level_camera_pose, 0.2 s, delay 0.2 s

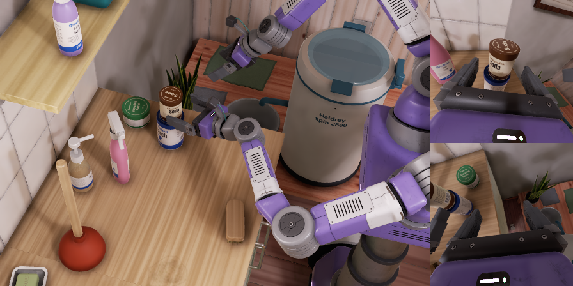R 75 1182 1268, -61 77 21, 33 0 95, 92. L -24 1196 1099, -78 24 58, 60 0 80, 94. Camera 1358, 4 77 64, 100 -5 0
R519795567439577521533500595092 L494799525422524558560500580094

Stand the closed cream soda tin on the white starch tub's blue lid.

L506793515422524558560500580094
